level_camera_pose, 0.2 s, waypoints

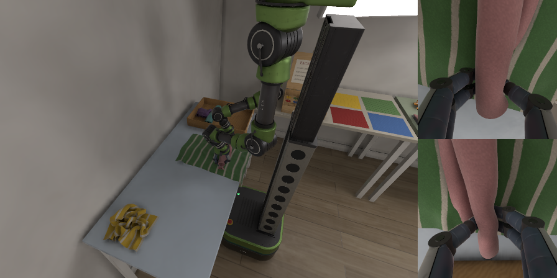R 113 926 1014, -4 100 1, -97 -4 22, 6, tips 0 -12 145, 12 11 146, -12 12 146. L 71 926 833, -3 100 0, 97 3 -22, 9, tips 0 17 145, 12 -9 145, -12 -8 145. Base. Camera 1760, 0 66 75, 100 0 0
R528732503496600501403496522006t500500500i500500500m500500500 L518732458497600500597503478009t500500500i500500500m500500500 B500500500

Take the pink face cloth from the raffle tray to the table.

R526733504496600501403496522001t500516492i500487495m500489496 L516733459497600500597503478000t500486494i500508497m500509497
